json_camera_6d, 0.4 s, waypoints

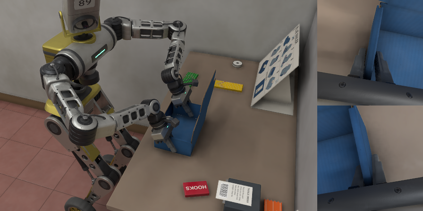R 63 171 1322, 46 79 41, -36 59 -72, 9. L 150 30 1486, 49 76 43, -37 63 -69, 19. Base. Camera 985, -1 -78 -63
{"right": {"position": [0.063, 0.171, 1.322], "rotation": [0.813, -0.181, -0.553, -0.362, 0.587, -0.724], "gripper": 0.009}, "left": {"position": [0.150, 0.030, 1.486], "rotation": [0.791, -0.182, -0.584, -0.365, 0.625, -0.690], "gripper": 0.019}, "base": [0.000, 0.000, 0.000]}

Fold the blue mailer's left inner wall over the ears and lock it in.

{"right": {"position": [0.063, 0.159, 1.312], "rotation": [0.801, -0.191, -0.567, -0.370, 0.587, -0.720], "gripper": 0.028}, "left": {"position": [0.151, 0.051, 1.505], "rotation": [0.794, -0.174, -0.582, -0.367, 0.625, -0.689], "gripper": 0.010}, "base": [0.000, 0.000, 0.000]}
